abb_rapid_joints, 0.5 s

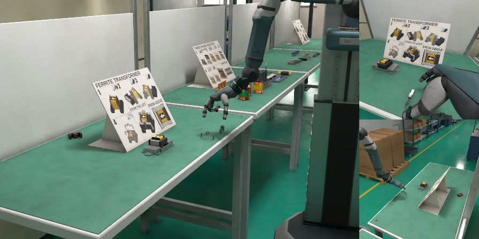R joints 68 74 96 -35 50, 322 -540 99, 55 -11 -83, -27 -96 -5, 55, tips 15 -1 125, 15 94 125, 6 44 74. Torso joints 871. Base. Camera 2117 -176 608, -92 -27 -28, -28 96 0
MoveAbsJ [67.5,73.7,95.7,-35.2,50.4], vmax, fine, tool0;
g_MoveTo 54.9;
Set_thumb [15.1,-1.1,124.6];
Set_index [15.2,93.8,125.4];
Set_middle [6.2,43.8,74.2];
Set_torso [871.1];
Set_base [0.0,0.0,0.0];

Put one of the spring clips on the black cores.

MoveAbsJ [69.3,80.3,90.6,-40.6,50.4], vmax, fine, tool0;
g_MoveTo 54.1;
Set_thumb [15.1,-0.1,124.9];
Set_index [15.2,94.2,125.7];
Set_middle [6.2,43.8,74.8];
